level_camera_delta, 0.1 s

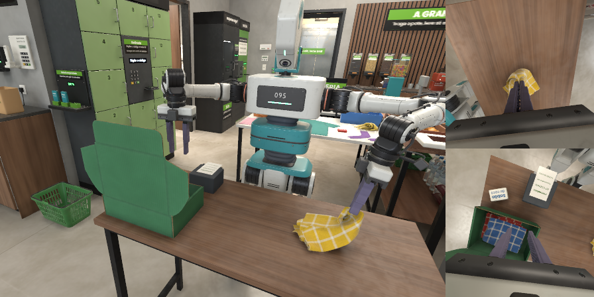R -157 336 836, 0 100 0, 97 0 -24, 45. L 403 423 604, -16 98 7, -40 0 -92, 3. Base. Camera 558, 1 36 93, 100 -2 0

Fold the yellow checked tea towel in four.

R500500500 L514513495500500500503 B500500500
